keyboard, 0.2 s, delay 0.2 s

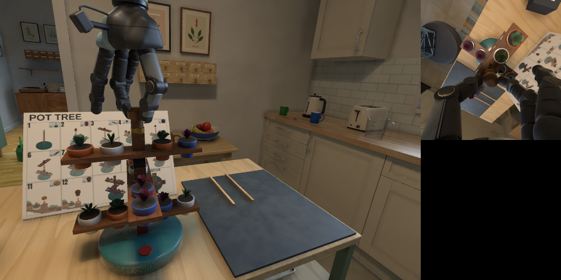R -143 72 421, 1 100 -1, -83 1 56, 28, tips 0 -28 176, 30 95 176, 0 24 178, -30 95 176. Camera 399, 2 29 96, 100 -5 0

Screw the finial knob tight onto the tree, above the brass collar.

> i1 e20 x15
